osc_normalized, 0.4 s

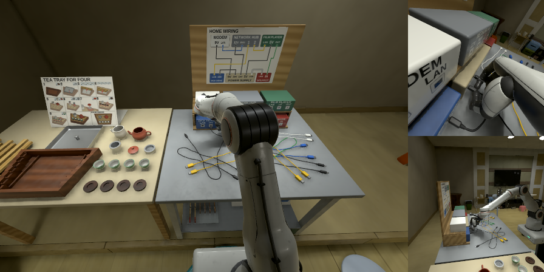R 772 -6 31, 30 -2 -95, 11 -99 6, 0, tips 23 52 154, 26 80 157, 9 64 89, -15 61 80, -31 59 72. Base. Head -2 42. Camera 25 154 651, 74 -3 -67, -3 -100 0

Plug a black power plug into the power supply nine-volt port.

[0.006, 0.004, 0.006, -0.001, 0.005, -0.006, 0.97, -0.012, -0.061, 0.020, -0.007, 0.065, 0.023, 0.000, 0.000, 0.000, 0.000, 0.000, 0.000, 0.000, 0.000, 0.000, 0.002, 0.000, 0.000, 0.000, 0.000]
